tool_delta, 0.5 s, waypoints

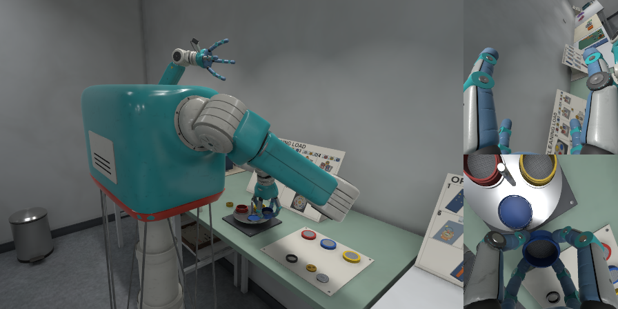R 127 451 905, 8 98 20, 80 6 -60, 42, tips 0 -27 123, 28 0 123, 0 29 123, -28 0 123. L -29 -82 1181, 89 7 -46, -45 -5 -89, 126, tips 0 73 123, 73 0 123, 0 -73 123, -73 0 123. Base. Camera 532, 0 26 97, 100 0 0

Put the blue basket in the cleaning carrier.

R508444507495476500485t500511496i487500496m500483494r515500495 L500500500500500500500 B500500500
